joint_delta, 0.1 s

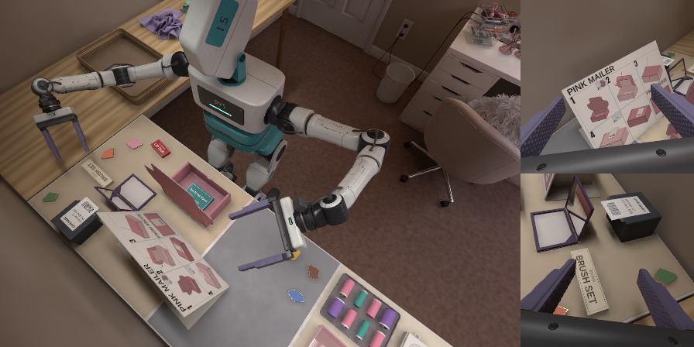R joints 40 59 -7 66 -81 92 -64, 547 -442 131, 43 64 -64, 83 -55 0, 92. L joints -5 109 19 91 -24 51 -50, 537 346 379, 64 -65 -41, -71 -70 0, 128. Torso joints 290. Base. Camera 704 467 1132, -43 -21 -88, -53 85 6

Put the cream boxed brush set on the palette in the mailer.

R498501502501501498500500 L499502501500501499500500 B500500532
